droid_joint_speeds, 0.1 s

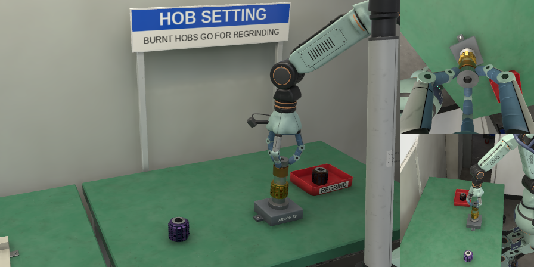R joints -35 5 117 -7 51 86, 311 222 178, 0 0 -100, 69 -73 0, 34, tips 0 -25 146, 23 12 146, -20 14 145. Torso joints 222. Camera -756 785 701, 90 -27 -35, -29 -96 0

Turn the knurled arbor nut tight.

[0.00, 0.00, 0.00, 0.00, 0.01, 0.70, 0.87, 0.000, 0.000, 0.000, 0.000, 0.000, 0.000, 0.000, 0.000, 0.000, 0.000]
